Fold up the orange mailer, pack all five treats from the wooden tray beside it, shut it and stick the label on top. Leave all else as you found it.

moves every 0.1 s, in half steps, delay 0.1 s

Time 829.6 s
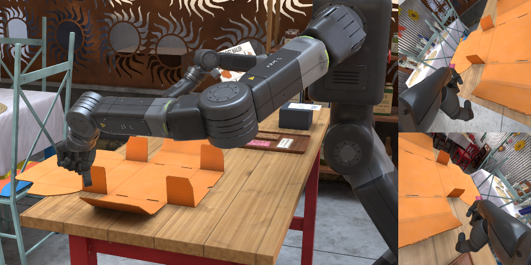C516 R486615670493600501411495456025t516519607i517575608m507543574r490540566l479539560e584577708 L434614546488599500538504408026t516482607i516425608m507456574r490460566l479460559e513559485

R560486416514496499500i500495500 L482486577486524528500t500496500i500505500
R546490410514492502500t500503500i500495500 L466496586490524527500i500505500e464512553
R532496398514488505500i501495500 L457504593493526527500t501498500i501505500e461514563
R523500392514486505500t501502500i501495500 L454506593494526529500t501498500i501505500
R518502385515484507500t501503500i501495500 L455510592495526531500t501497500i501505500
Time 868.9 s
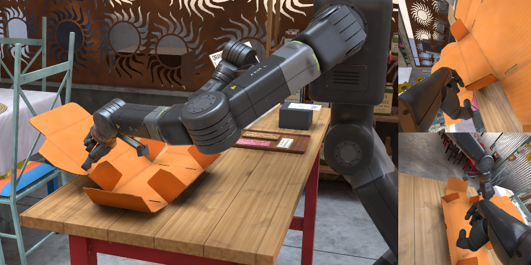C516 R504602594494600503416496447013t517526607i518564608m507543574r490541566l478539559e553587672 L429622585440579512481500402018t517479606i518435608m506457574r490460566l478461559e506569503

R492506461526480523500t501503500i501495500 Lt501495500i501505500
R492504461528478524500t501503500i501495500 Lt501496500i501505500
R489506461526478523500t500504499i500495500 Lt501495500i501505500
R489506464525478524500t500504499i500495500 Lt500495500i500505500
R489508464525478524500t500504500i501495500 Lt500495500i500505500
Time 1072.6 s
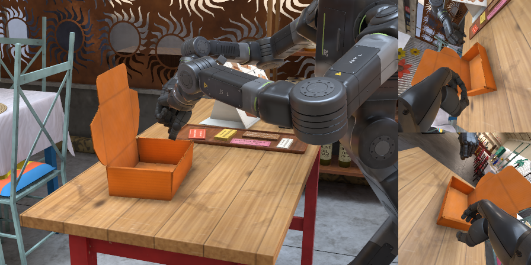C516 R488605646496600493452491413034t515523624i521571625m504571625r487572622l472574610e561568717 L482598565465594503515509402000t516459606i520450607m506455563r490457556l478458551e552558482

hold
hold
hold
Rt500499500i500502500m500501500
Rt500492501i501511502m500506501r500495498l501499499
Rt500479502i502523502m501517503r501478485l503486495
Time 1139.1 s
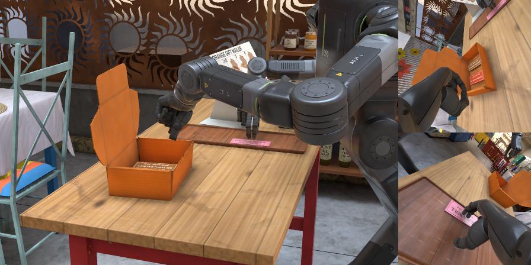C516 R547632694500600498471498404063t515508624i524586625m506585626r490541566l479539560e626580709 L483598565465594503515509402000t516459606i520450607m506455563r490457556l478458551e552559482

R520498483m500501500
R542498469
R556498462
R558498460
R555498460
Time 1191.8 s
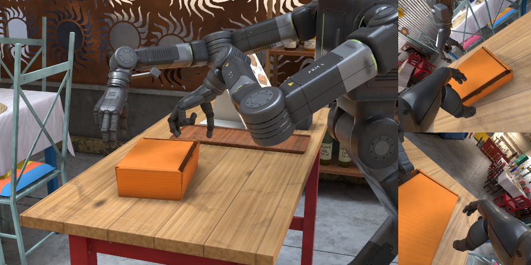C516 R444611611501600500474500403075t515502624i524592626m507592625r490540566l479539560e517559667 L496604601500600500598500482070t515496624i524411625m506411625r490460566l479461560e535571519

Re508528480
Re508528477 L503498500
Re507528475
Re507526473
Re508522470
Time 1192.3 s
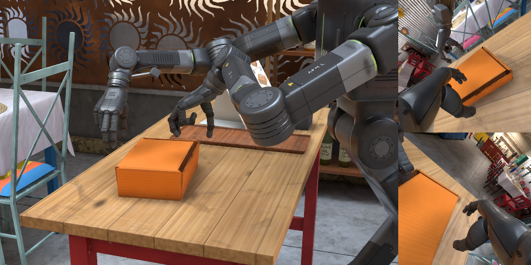C516 R444611611501600500474500403075t515502624i524592626m507592625r490540566l479539560e519566662 L496604601500600500598500482070t515496624i524411625m506411625r490460566l479461560e535571519

Re506520468
Re506518468
Re505518466
Re505514466
hold
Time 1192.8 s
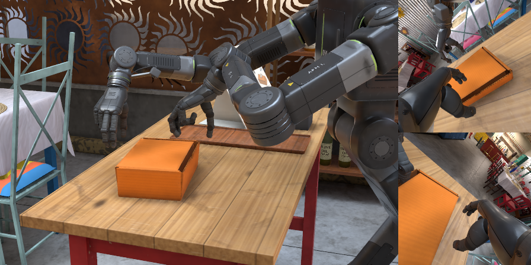C516 R444611611501600500474500403075t515502624i524592626m507592625r490540566l479539560e521571654 L496604601500600500598500482070t515496624i524411625m506411625r490460566l479461560e535571519

hold
hold
R527496517498506504500t500502500m500498500e528544522
R551496537496512508500t500508500i500494500m500493500e556578553 L502498499
R572500551494516512500t500513500i500489500m500488500e574590582
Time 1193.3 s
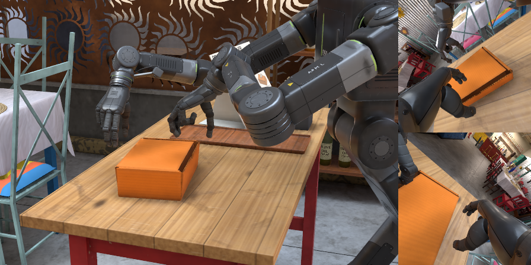C516 R448611613498600499471498404071t515504624i524591626m507589625r490540566l479539560e526579658 L496604601501600500598500482070t515496624i524411625m506411625r490460566l479461560e535571519

R584496558492518513500t500512500i500490500m500488500e587582590
R596498561491520514500t500511500i500489500m500488500
R601496565492522516500t500510500i500488500m500489500
R601498565492522516500t500509500i500489500m500495500
R600498566491522514500t500502500m500496500
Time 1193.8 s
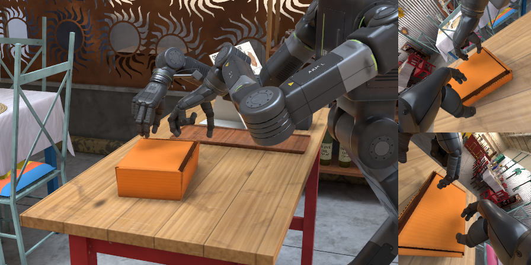C516 R470610629483598494456487411035t515522624i524572626m507571625r490540566l479539560e552597678 L496604601500600500598500482070t515496624i524411625m506411625r490460566l479461560e535571519

R599500564491522514500t500502500
R599498564491522514500t500502499i500497499m500497499r500500499e636530544
R599498564492522516500t501509498i499495498m500494498r500500497l500500498e644522534
R597498565492522516500t500501500i500499500m500499500r499500500l500499500e651512524
R597498565493522515500i500503501m500502501r500500501l500500501e657500515
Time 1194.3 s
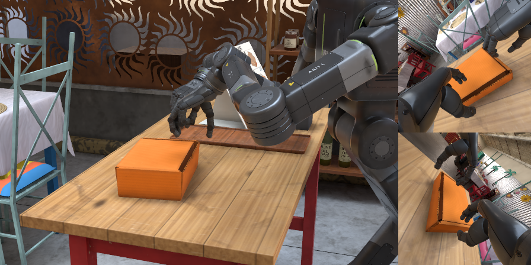C516 R493610645469594491443473423023t515528623i523566624m507566624r490540564l479539558e586604689 L496604601501600500598500482070t515496624i524411625m506411625r490460566l479461560e535571519

R600500566491522514500m500503501e663490500
R599500564491522514500e665480486
R599500564492524516500e666468473
R597500565492524516500e662454461
R596502564492522516500e652442451
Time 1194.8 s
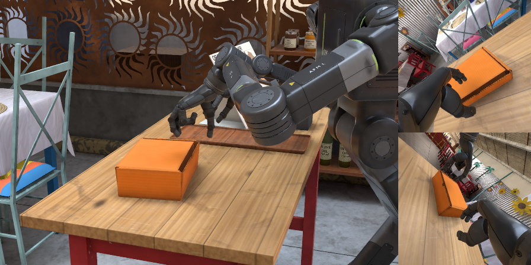C516 R517610661454589491434459437030t515525624i524570626m507569625r490540566l479539560e627598685 L497604601500600500598500482070t515496624i524411625m506411625r490460566l479461560e535571519

R596500564492522516500e641430439
R594500565492524516500e626426428
R595500567492524516500e605430414
R595502567492524516500e580444400
R595502567492524516500e564446404
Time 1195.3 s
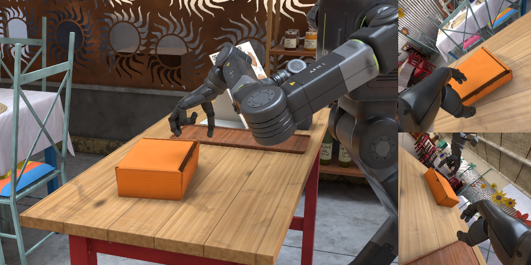C516 R541609677441581495430446453030t515524624i524570626m507569625r490540566l479539560e656582666 L497604601500600500598500482070t515496624i524411625m506411625r490460566l479461560e535571519

R594502565492524516500e553440427
R594502565492524516500e546436447
R595504567491524514500e537442459
R595502567491522514500e526454464
R594502565492522516500e514472465
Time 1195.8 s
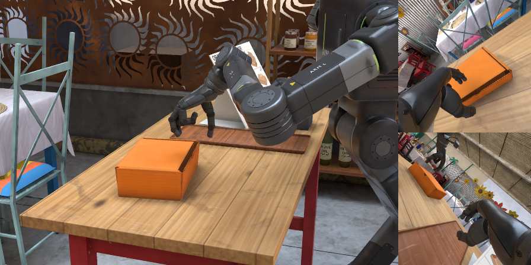C516 R564609693431572501430434472030t515524624i524570626m507569625r490540566l479539560e666568653 L497604601500600500598500482070t515496624i524411625m506411625r490460566l479461560e535571519

R594500565492524516500e505488466
R593502563492524516500e502496472
R593500563492522516500e500498483
R593500563490522517500e499500496
R593502563490522517500e500502503
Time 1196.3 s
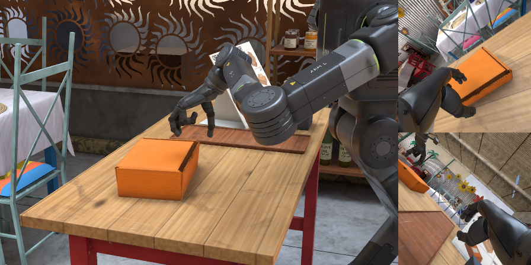C516 R588608710422562511437423490030t515524624i524570626m507569625r490540566l479539560e667566647 L497604601500600500598500482070t515496624i524411625m506411625r490460566l479461560e535571519

R593502563492524516500e500502510
R592500562491524514500e494514509
R592500562491522514500e484532509
R592500562492522516500e475548510
R590500563492522516500e474548519
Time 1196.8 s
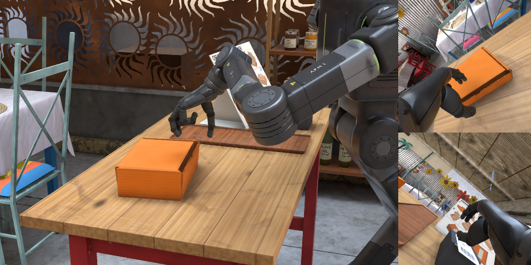C516 R611608726418552522448415507030t515524624i524570626m507569625r490540566l479539560e665571649 L497604601500600500598500482070t515496624i524411625m506411625r490460566l479461560e535571519

R583502556491522514500e476542525
R551502532e485524516
R518500511498506504500
hold
R496498498
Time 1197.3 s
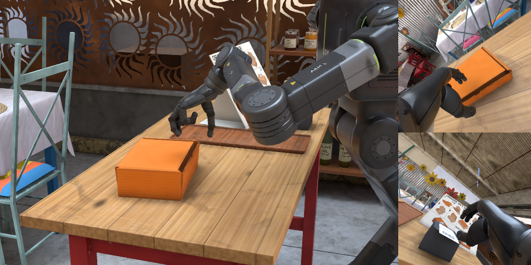C516 R623608734416547529455412515030t515524624i524570626m507569625r490540566l479539560e661576652 L497604601500600500598500482070t515496624i524411625m506411625r490460566l479461560e535571519

hold
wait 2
R494498499
R493498497
hold
hold
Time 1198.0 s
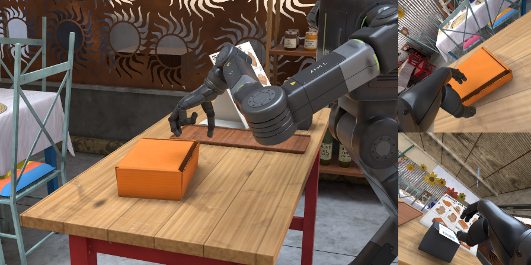C516 R622608734417547529455412515030t515524624i524570626m507569625r490540566l479539560e661577652 L497604601500600500598500482070t515496624i524411625m506411625r490460566l479461560e535571519

hold
R490522503
R480546507
R473556510
R473548510
R470532510499500498500
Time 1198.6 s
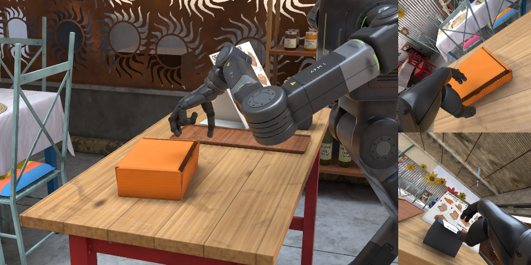C516 R619617736416547529456412515030t515524624i524570626m507569625r490540566l479539560e657582656 L497604601500600500598500482070t515496624i524411625m506411625r490460566l479461560e535571519

R469518508
R469506508e496504508
R470502507
R479500505
hold
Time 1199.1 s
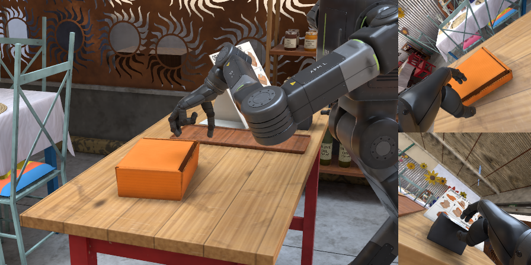C516 R612621738417547528455412515030t515524624i524570626m507569625r490540566l479539560e655584658 L497604601500600500598500482070t515496624i524411625m506411625r490460566l479461560e535571519

hold
R499496498
hold
hold
hold
R499496498
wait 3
Rt500505500i500494500m500495500
hold
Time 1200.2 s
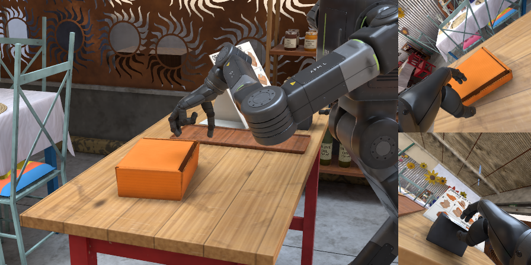C516 R611621739417547528455412515028t515525624i524568626m507568625r490540566l479539560e655584658 L497604601500600500598500482070t515496624i524411625m506411625r490460566l479461560e535571519

Rt500505500i500493499m500495500
Rt500504500i500493499m500495500
Rt500503500m500495500
Rt500503500i500496500m500495500
Rt500504500i500496500m500495500
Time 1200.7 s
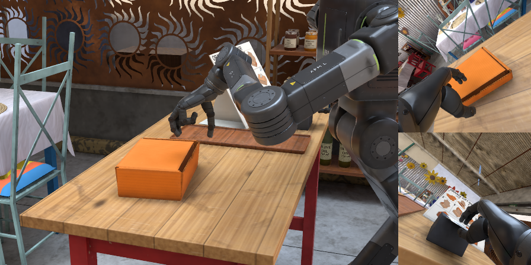C516 R611621739417547528455412515012t515532624i524558625m507560625r490540566l479539560e655584658 L497604601500600500598500482070t515496624i524411625m506411625r490460566l479461560e535571519

Rt500504500m500495500
Rt500504500i500496500m500495500
Rt500504500i500496500m500495500
Rt500504500i500496500m500495500
Rt500504500i500496500
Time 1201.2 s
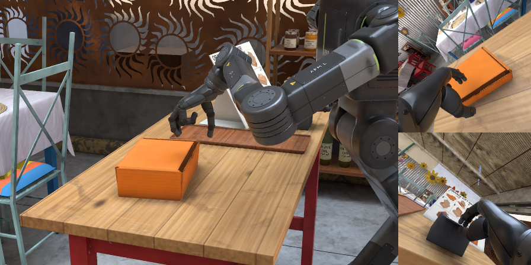C516 R611621739417547528455412515001t515537625i524553625m507553626r490540566l479539560e655584658 L497604601500600500598500482070t515496624i524411625m506411625r490460566l479461560e535571519

Rt500503499i499499500m500498499l500500499
R498498497t501509496i499498498m499496497r500500498l500500498
Rt501514494i498495497m499494496r500500497l501500497
Rm499493496
R500494497t501511496r500500497l501501497
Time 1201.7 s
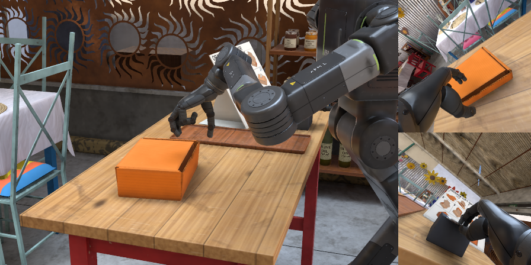C516 R611621739417547528455412515000t515540623i523552625m506553625r491540563l479539557e655584658 L497604601500600500598500482070t515496624i524411625m506411625r490460566l479461560e535571519

R502486496i499494498r500500497
R510478493l500500498
R520474490r500500497l500500498
R532468486
R532462486r499500497l500501498
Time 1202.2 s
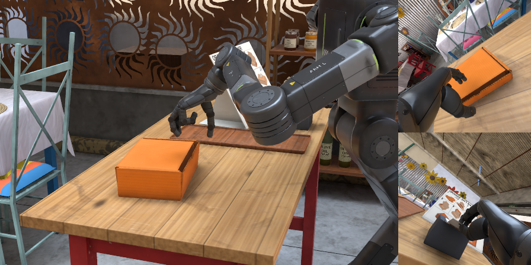C516 R614616737417548528455412515000t515540623i524551625m506551625r491540559l479540554e657582656 L497604601500600500598500482070t515496624i524411625m506411625r490460566l479461560e535571519

R529452489
R526446488e523468484
R520438490r500501499l500501498
R514428492
R506422495e511482477
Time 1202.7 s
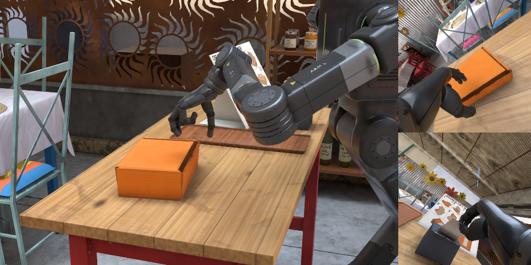C516 R621603735417548528455412515000t515540623i524551625m506551625r490541557l478542551e663574651 L497604601500600500598500482070t515496624i524411625m506411625r490460566l479461560e535571519

R504420495r500502499e502496476
R502436496e497504482
R500464497e497506492
Re499504498
hold
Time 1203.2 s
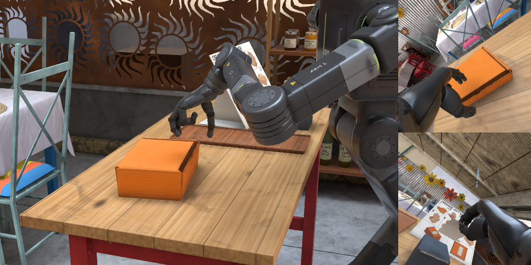C516 R622591735417548528455412515000t515540623i524551625m506551625r490542556l478542551e663574647 L497604601500600500598500482070t515496624i524411625m506411625r490460566l479461560e535571519

hold
B499499499
B493493491
B483482476
B473473461
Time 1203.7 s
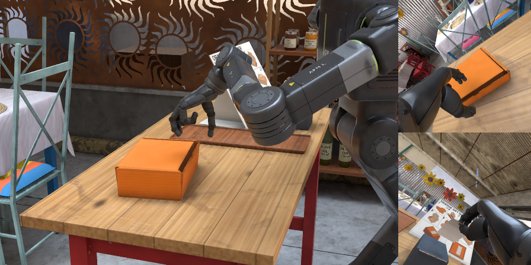C516 R628590736418548531455412516000t515540623i524551625m506551625r490542556l478542551e667574649 L499604606501600501598499479070t515496624i524411625m506411625r490460566l479461560e536571525

B468469455
B470471460
B480480473
hold
hold
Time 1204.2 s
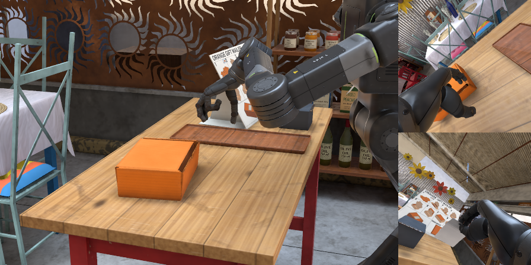C516 R658592748421547540458412522000t515540623i524551625m506551625r490542556l478542551e684574653 L515603634499600499594500467070t515496624i524411625m506411625r490460566l479461560e539571546

hold
hold
R507504510
hold
hold
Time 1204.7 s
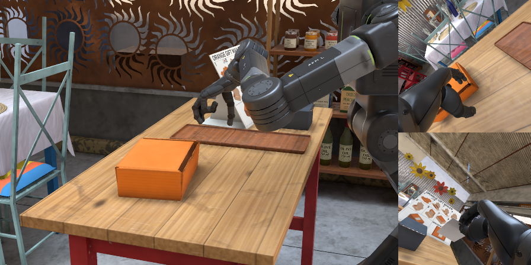C516 R656591746422547540458412522000t515540623i524551625m506551625r490542556l478542551e684574654 L513604632500600500595500467070t515496624i524411625m506411625r490460566l479461560e539571545

hold
hold
hold
hold
Re496508501
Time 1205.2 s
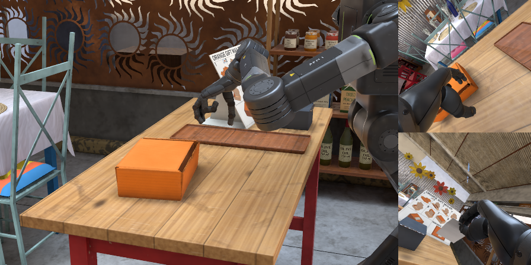C516 R656591746422548540458412522000t515540623i524551625m506551625r490542556l478542551e684574654 L513604632500600500595500467070t515496624i524411625m506411625r490460566l479461560e539571545

Re481530501
Re465550503
Re456560507
Re453560514
Rt501509497i498494497r500501500e451560518
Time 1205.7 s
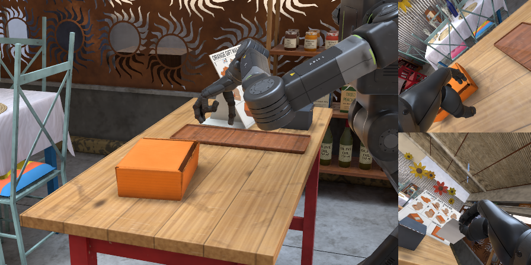C516 R656591746422547540458412522000t515540623i524551625m506551625r490542556l478542551e676585655 L513604632500600500595500467070t515496624i524411625m506411625r490460566l479461560e539571545

Re449556525
Re446554532
Re447550536
R487498502e443548541 L493500493501504502500t500497500i500504500m500503500
R453498514500498500500e428552547 L470498472505516504500t500495500i500506500m500505500
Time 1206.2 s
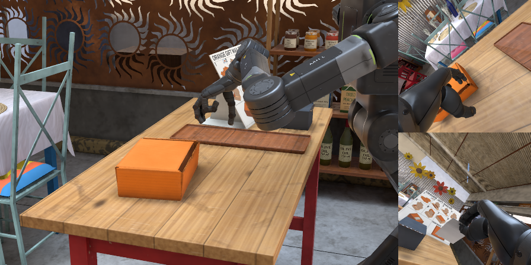C516 R655591746422547540458412522000t515540623i523551624m506551625r490543556l478542551e662598662 L513604632500600500594500467069t515495624i524411625m506411625r490460566l479461560e539571545

R418498523500494500500e421550545 L445494451510528507500t500495500m500505500
R397496515e423542526 L430492437513536511500t500495500i500505500m500505500
R396496496502494499500e420538509 L429492436513538511500t500496500i500505500m500505500
R399498477e399538504 L430492435513538511500t500496500i500505500m500505500
R402500460500494500500e379538504 L433494438513538511500t500496500i500505500m500505500
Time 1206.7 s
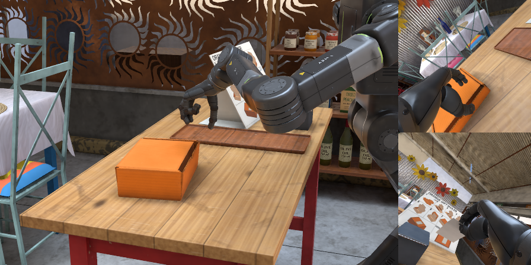C516 R633591748420548537457412520000t515540623i523551624m506551625r490543556l478542551e641609668 L497603619494599510581511442053t515488624i524420625m506419625r490460566l479461560e543566524

R403498445e367530498 L431492439515538511500t500496500i500505500m500505500
R405498433500494500500e361520492 L428492439515538511500t500496500i500505500m500505500
R405500428500494500500e356508493 L428492439514538512500t500496500i500505500m500505500
R403500425500494500500e352496494 L429494436513538511500t500496500i500505500m500505500
R403500427500494500500e366484476 L428494439513536511500t500496500i500505500m500505500
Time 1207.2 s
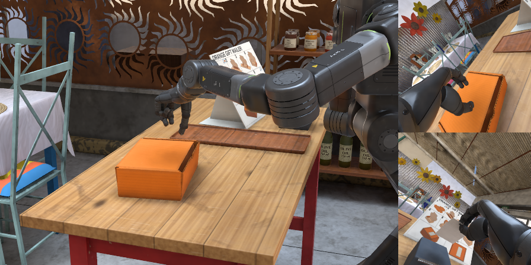C516 R609591732419547534456412518000t515540623i523551624m506551625r490543556l478542551e606613667 L480601604490597524556525421040t515482624i524428625m506427625r490460566l479461560e546559513

R404500429500494500500e392476447 L428492439514536512500t500496500i500505500m500505500
R412500433500494500500 L430492442514538512500t500496500i500505500m500505500
R445500456 L438492446513536511500t500495500i500505500m500505500
R480498483 L465494469509524509500t500495500i500505500m500505500
L487496489t500495500i500505500m500505500
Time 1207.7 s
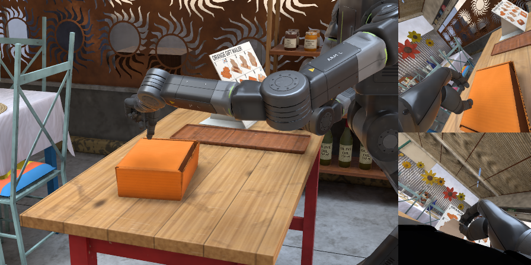C516 R592591719418548532455412517000t515540623i523551624m506551625r490543556l478542551e588609656 L464599591491593537530538413025t515476624i524436625m506435625r490460566l479461560e543562520

R502500503498498501500 L501498502t500495500i500505500m500505500
Rt500509497i499495498 Lt500495500i500505500m500505500
Lt500495500i500505500m500505500
Lt500495500i500505500m500505500
R501498502 Lt500495500i500505500m500506500
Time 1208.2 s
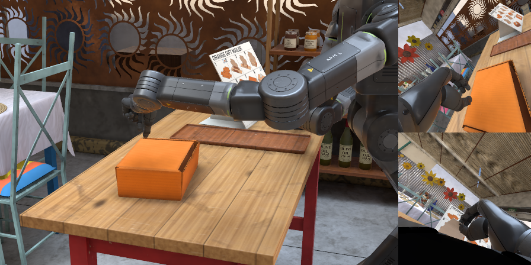C516 R592591719418548531456412517000t515540623i523551624m506551625r490543556l478542551e589609656 L464599591490593537529538412010t516468625i524444626m506443626r490460566l479461560e543562520

R504500502 L498500501t499495500i500506500m500506500
Lt499495500m500505500
Lt500495500
Lt500495500
Lt500494500
